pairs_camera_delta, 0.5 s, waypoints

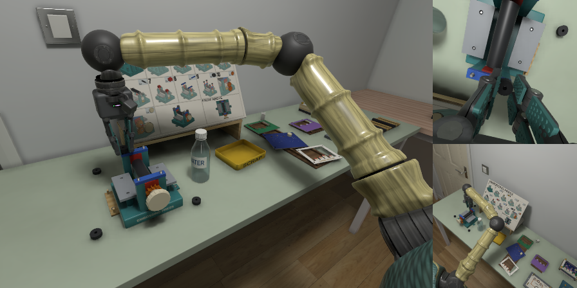R -253 0 595, -4 87 49, -84 24 -49, 21. Base. Camera 458, 5 -87 -49

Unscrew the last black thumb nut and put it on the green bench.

position x=-1 y=-4 z=-2 rotation rx=+2.3 ry=-53.3 rz=-30.2 grip=-9 | base forward=+1 left=+0 turn_left=+0.0
